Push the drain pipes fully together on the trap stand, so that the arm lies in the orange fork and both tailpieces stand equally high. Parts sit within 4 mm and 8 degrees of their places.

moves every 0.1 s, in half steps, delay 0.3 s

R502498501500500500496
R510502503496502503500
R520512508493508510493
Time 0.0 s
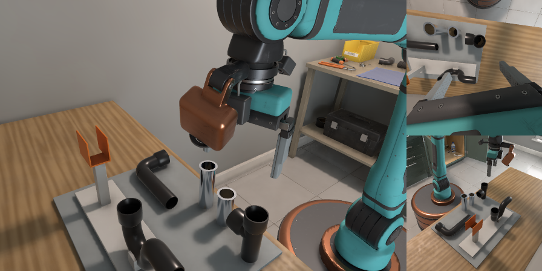C530 R517568348500600500584500446110

R536522514484514517500
R550532521479518523492
R557538525474522527500
R560542527474524529492
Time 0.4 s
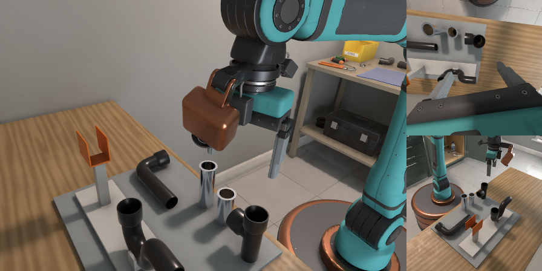C530 R518569348498600498583501444099

R560544527474524529500
R557546525473524531489
R553546523473524531500
R549544523473524531500
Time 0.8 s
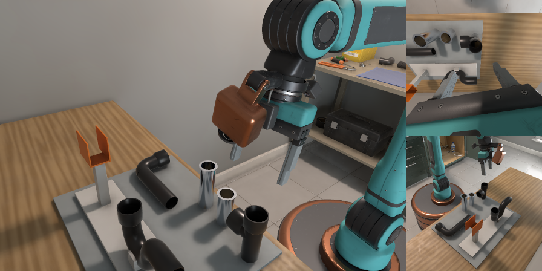C530 R526576352483598486575504434083

R542544520473524531500
R535544516473524531500
R523546512473524531500
R512548506473524531497
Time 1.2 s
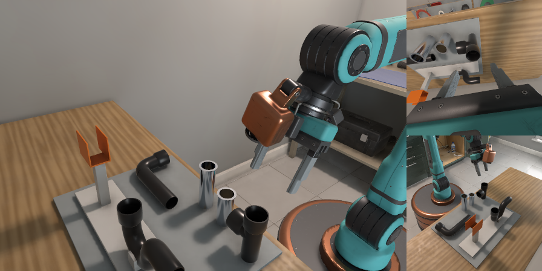C530 R534583355465590476565505424072

R501544503474522527500
R491538495479518523500
R489524494485512515500
hold
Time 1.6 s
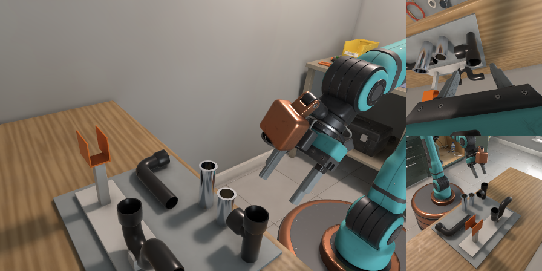C530 R538591357447579469554503416069

hold
R501500503497502501500
hold
hold
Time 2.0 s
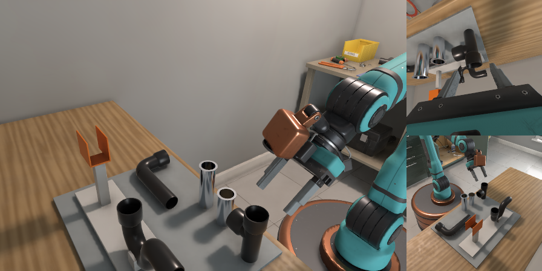C530 R536595356439572467548501412069

R500500500
R489510494
R477524488
R465538484
R458546480
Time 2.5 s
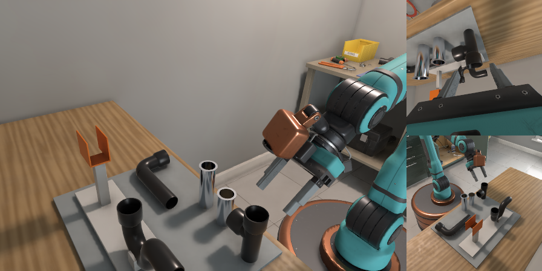C530 R536595356438571467547500412069

R460546481
R464540483
R477526488
hold
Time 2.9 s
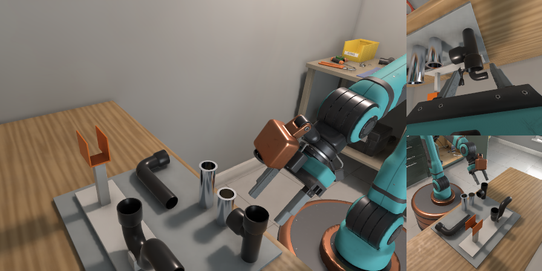C530 R532599354438572467547500412069

hold
R502498501499500502460
R502498501500500500460
R502498501500500500460
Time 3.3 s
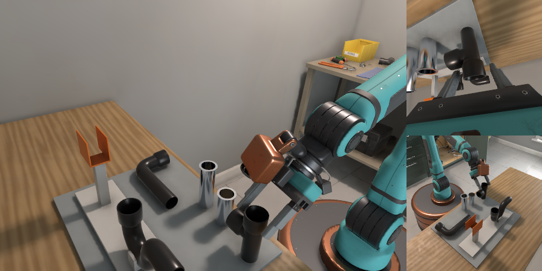C530 R527606351438572467547500412069

R502498501500500500460
R501498503500500500490
R501498503500500500490
R501498503500500500490
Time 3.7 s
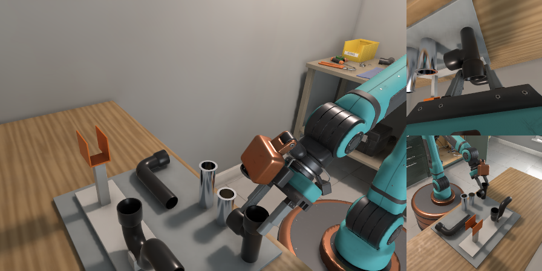C530 R527606351438571467547500412046

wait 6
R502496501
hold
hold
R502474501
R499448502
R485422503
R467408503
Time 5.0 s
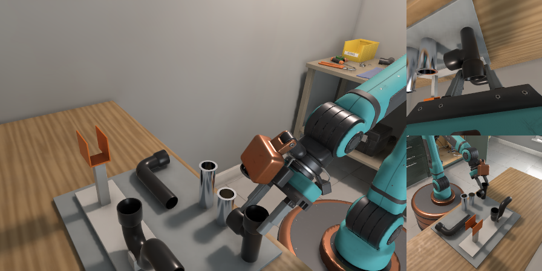C530 R527606352438572467547500412046

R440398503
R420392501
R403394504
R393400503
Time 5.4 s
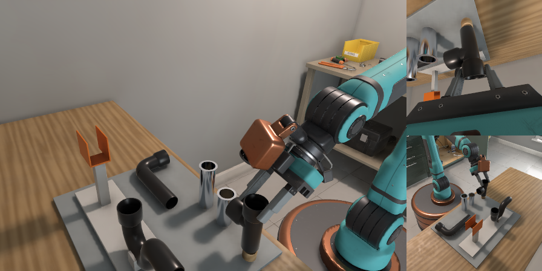C530 R526598352438572467547500412047

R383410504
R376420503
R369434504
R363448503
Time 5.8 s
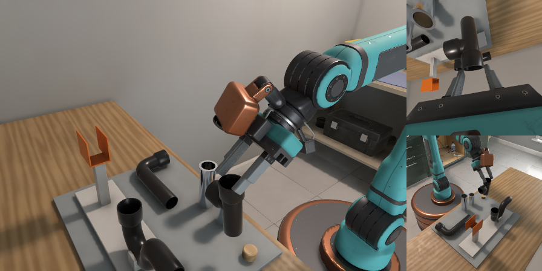C530 R513582352439572467547500412045

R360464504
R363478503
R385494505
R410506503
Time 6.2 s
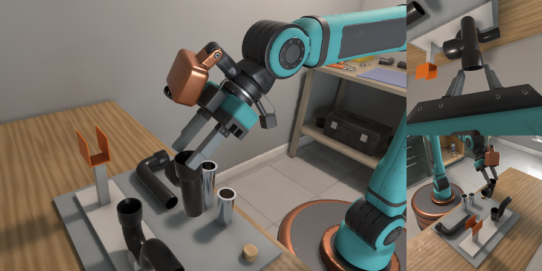C530 R491569352439572467547500412045

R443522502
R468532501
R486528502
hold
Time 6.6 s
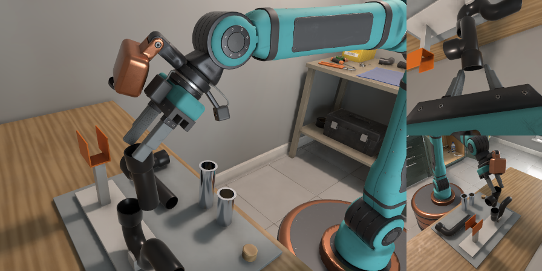C530 R471568352439572467547500412045

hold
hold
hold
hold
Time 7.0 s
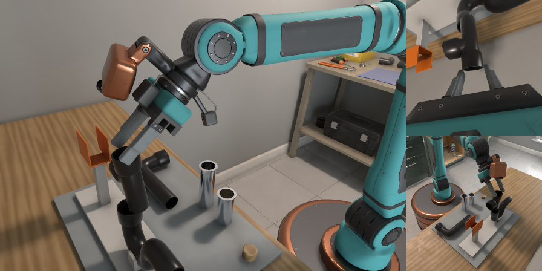C530 R467569352437570466547499412045

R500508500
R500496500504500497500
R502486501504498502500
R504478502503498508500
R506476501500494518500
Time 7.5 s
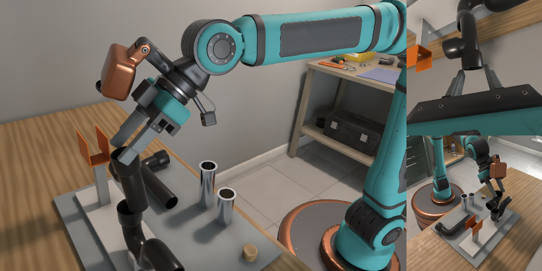C530 R466569352437570466547499412045

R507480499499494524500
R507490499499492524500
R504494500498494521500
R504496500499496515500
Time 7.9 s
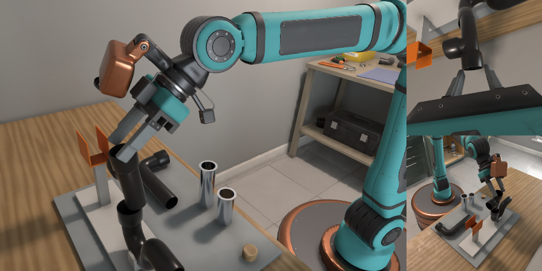C530 R466567353436569466548502412045

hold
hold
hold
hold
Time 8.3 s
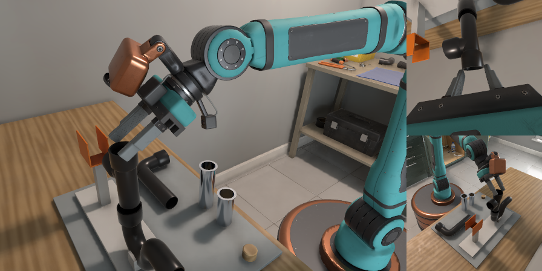C530 R466567352429560463551507414045

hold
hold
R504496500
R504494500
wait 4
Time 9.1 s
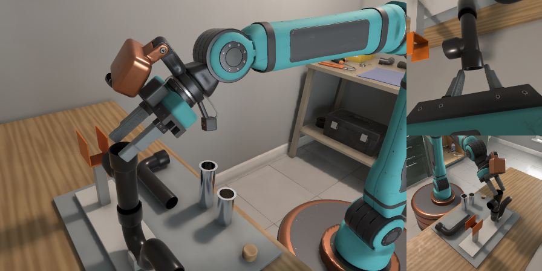C530 R466567352429559463551508414045

R503506499
R504516500500498500500
R504522500
R504524502
R502528501
R502532501
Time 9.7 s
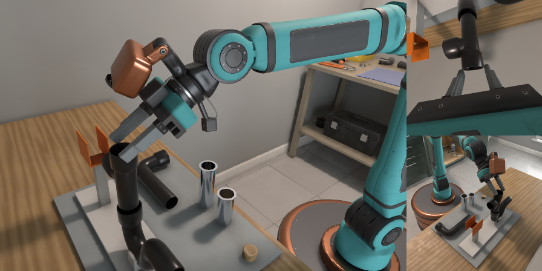C530 R467568352429559463551508414045

R502536501
R504534502
R504524500
hold
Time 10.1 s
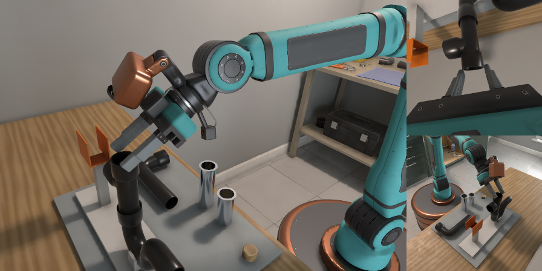C530 R466572352429560462552508415045

hold
hold
R502502501501500498525
R502500501
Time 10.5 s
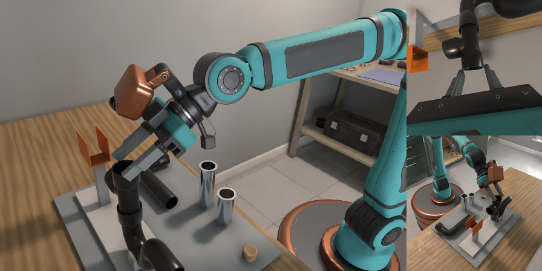C530 R467576352428559462551508415045

hold
hold
hold
hold
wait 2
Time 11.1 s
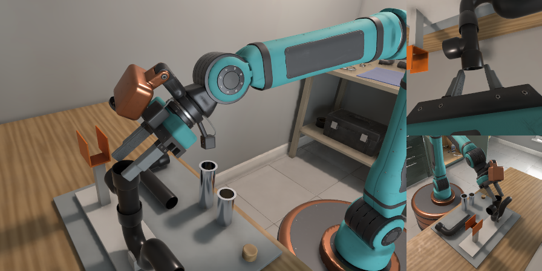C530 R467577352429559462551508415051

hold
hold
hold
hold
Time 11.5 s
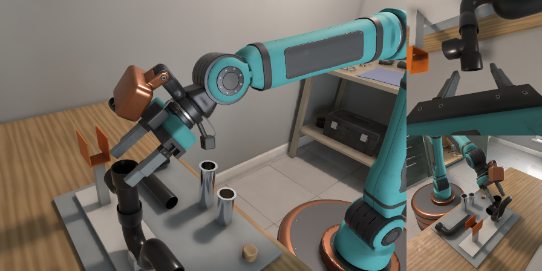C530 R467577352429560463551508415070

R522480509
R543464525
R563458553496500503500
R568466581495498506500
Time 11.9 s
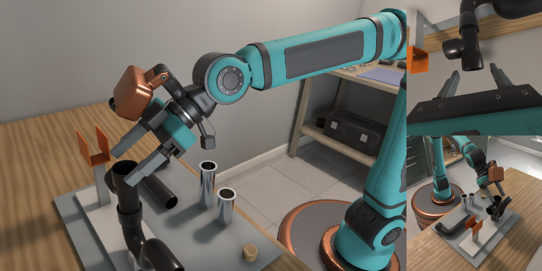C530 R467577352429560463551508415070

R552498604491496509500
R531528618489496512500
R515552627486496513500
R508562631485496515500
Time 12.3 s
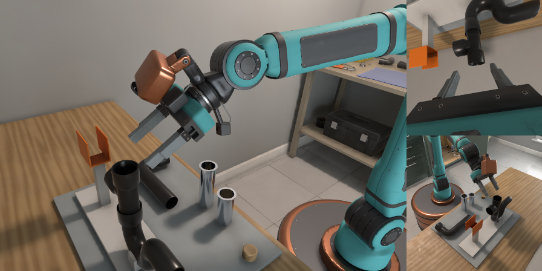C530 R475572360428558461552507415070

R507564634485494515500
R507564634487494516500
R505564633487494516500
R506562632487496516500
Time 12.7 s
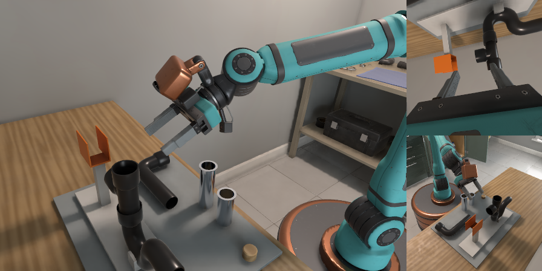C530 R478580380426549455554504416070

R506564632485496515500
R506564632484496517500
R506564632484494517500
R506564632486494518500
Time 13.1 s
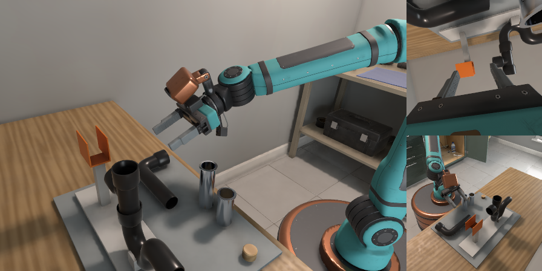C530 R478590401424540449557503418070

R500570624486494518500
R494578610484494517500
R485578576485494515500
R480572539487496511500
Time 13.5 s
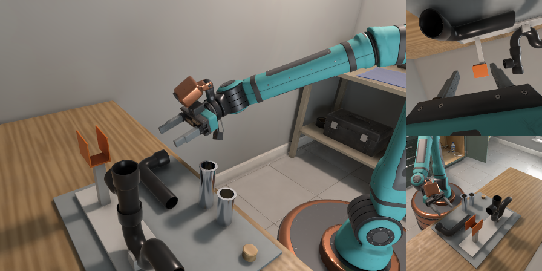C530 R479601421423528443559501419070

R484548514
hold
R497508501499500502500
R502500501
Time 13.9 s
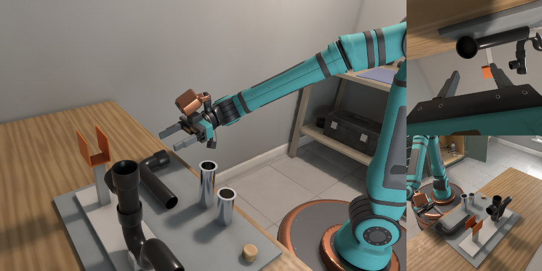C530 R477612433422519440561500421070

hold
hold
R495510493
R486524488
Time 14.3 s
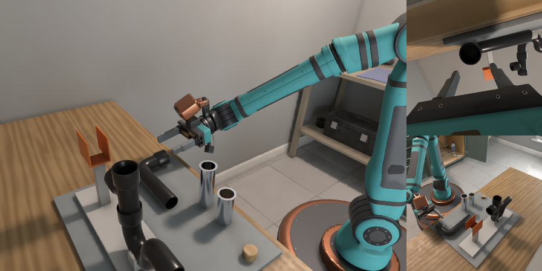C530 R475615433422517439562499421070

R478538482
R475544478
R477544479502498501500
R480540483
R488526489
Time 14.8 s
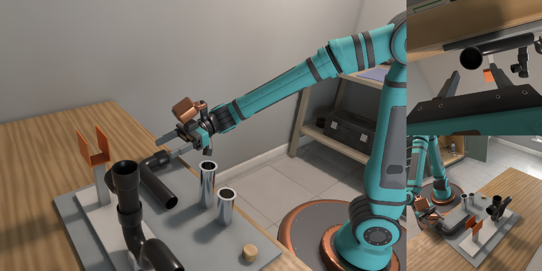C530 R473618432422517439562499421070

R494512495500500500500
hold
R503498499500500500460
R503496499500500500460
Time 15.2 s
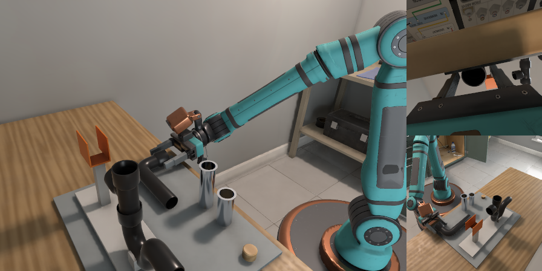C530 R470625429423517439562500422070

R503496499500500500460
R502496501500500500460
R502496501500500500490
R502498501500500500490
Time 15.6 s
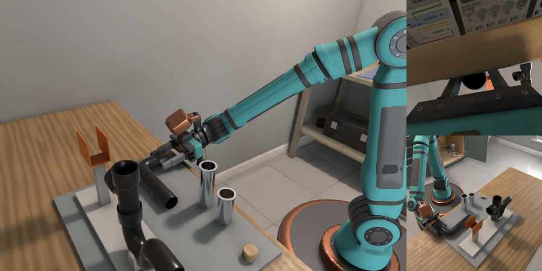C530 R469626428423517439562500422058

R502498501500500500490
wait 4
R502472501
R502446501
R501414498504500497500
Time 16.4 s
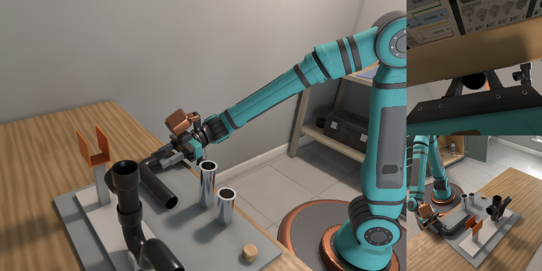C530 R469626428423517439562500422046

R496398495505500494500
R487388491512500486500
R480384487516502479500
R473382483521502473500
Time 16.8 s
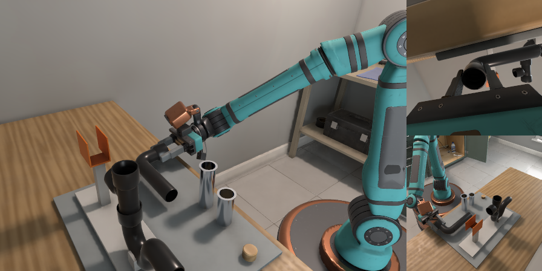C530 R469618428423519439562500422046

R469382482526502468500
R468382479529502466500
R467382481529502466500
R467382481529502466500
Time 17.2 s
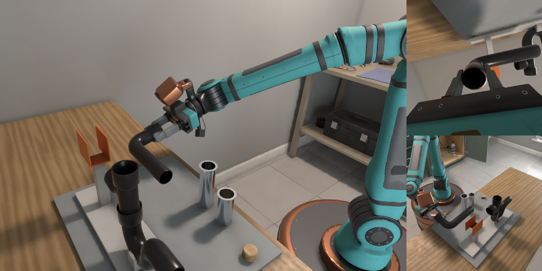C530 R466603426426530441562499422046

R466384482527502465500
R465390477528502463500
R463398476528502463500
R457414471530502464500
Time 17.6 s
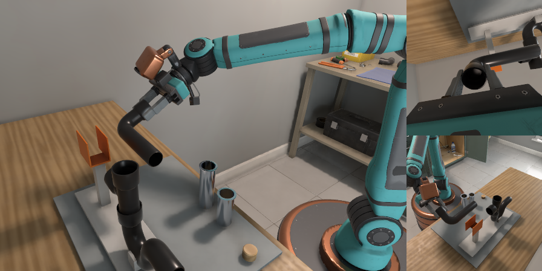C530 R460583422435556448562500422046

R451428468530502464500
R446446461530502464500
R442460456528502463500
R437472451528502463500
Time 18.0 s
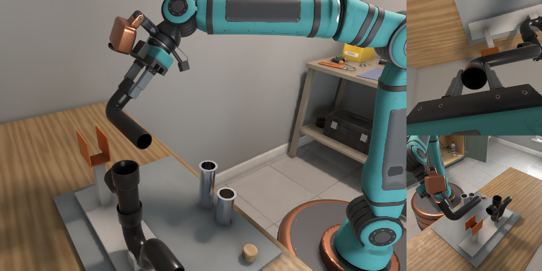C530 R454568418448575459562500421046

R436480451527502465500
R444488455525500470500
R456492463519500476500
R475492478513500484500
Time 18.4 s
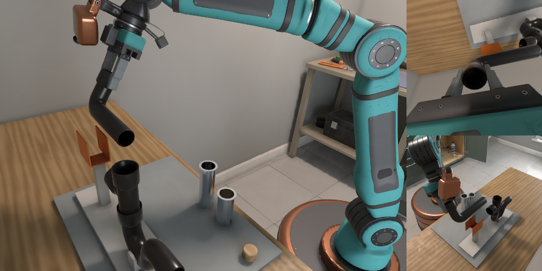C530 R444562411465590473561500421046

hold
hold
hold
hold
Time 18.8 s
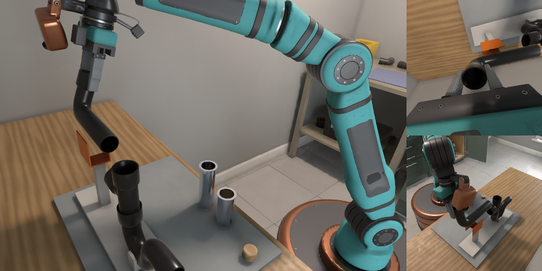C530 R437561405477596483561500421046

hold
R501514498501500494500
R497530496506500488500
R494544495510500481500
R491550491517500475500
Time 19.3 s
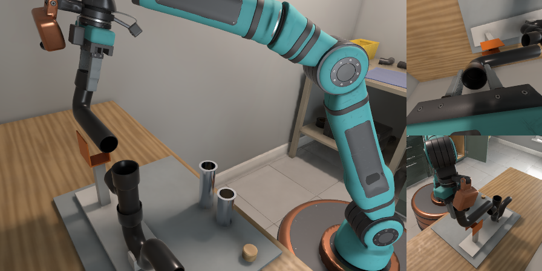C530 R436561405478596484561500421046

R488550489522500471500
R489548487526500468500
R489544487526500468500
R491538486522500471500
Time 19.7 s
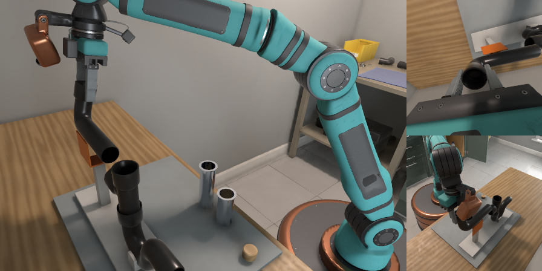C530 R435568404488599490561499421046

R499524484516500479500
R509514482
R516504482
R520498479501500498500
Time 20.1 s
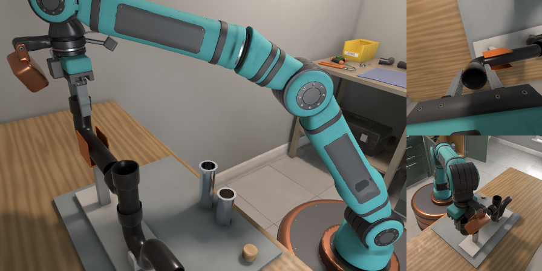C530 R433575402505600503561499421046

R522496475
R524498472
R526498471
R528498472
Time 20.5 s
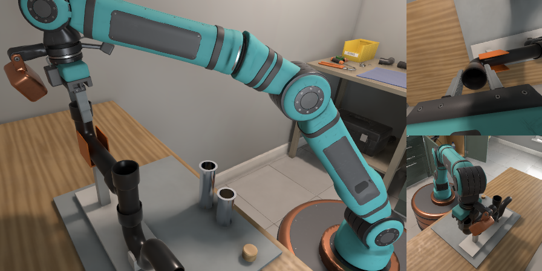C530 R435576399509599505561499421046

R522498480498502499500
hold
hold
hold
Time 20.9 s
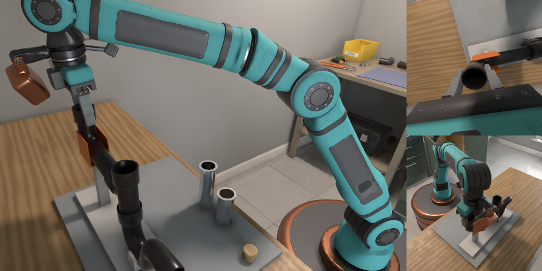C530 R438576395508600506561500421046

hold
R504498497500500500524
hold
hold
R504496502
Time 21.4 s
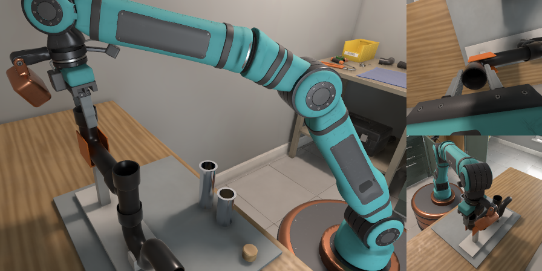C530 R439577394509599505560499420046

hold
hold
hold
R521492516497502505500
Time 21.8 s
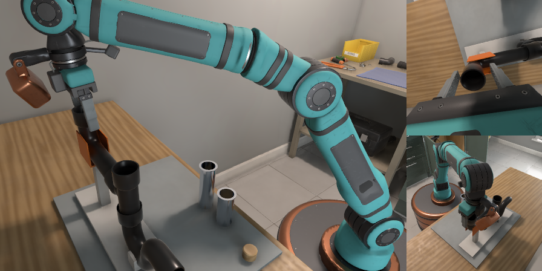C530 R439577393509599505560499420070

R542486528494504512500
R572482540490508519500
R594484540487510525497
R610498528487512529500
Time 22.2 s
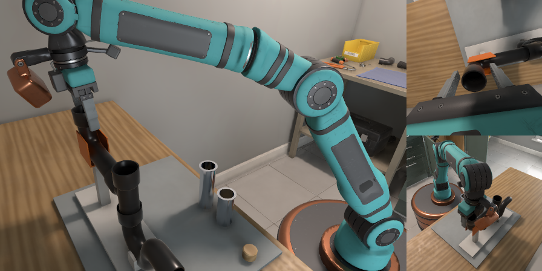C530 R439577394509599505560499420070

R621510514486512531500
R629518500486512531500
R633522495484512530497
R634524493484512530500
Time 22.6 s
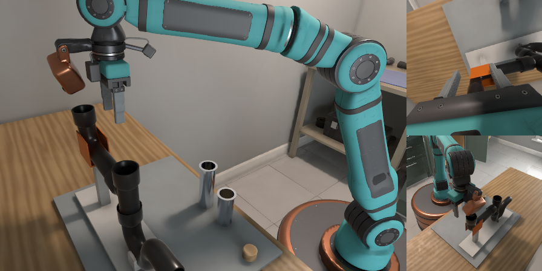C530 R454575400495600498556501417067

R634524493484512530500
R636524494484512530500
R634524493484512530497
R635524496484512530500
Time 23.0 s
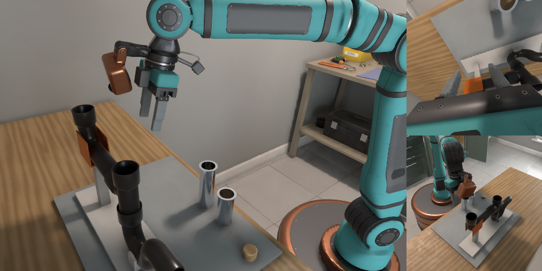C530 R474579399479597491550503413064

R633524495484512530500
R635524496484512530500
R633524495486512531496
R620532491485512533500
